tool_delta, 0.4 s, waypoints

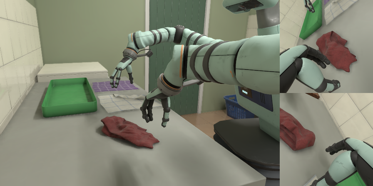R -71 204 857, 0 100 -1, -69 -1 -72, 81, tips 12 -10 103, 18 86 105, 3 90 105. L 47 238 544, 1 100 -1, 69 -1 -72, 40, tips 13 -13 104, 18 -65 105, 3 -66 105. Base. Camera 346, 0 28 96, 100 0 0

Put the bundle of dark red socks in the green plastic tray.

R480481499501499484500t500500500i500503499m500500500 L518484505501500506501t500500500i500500500m500500500 B500500500
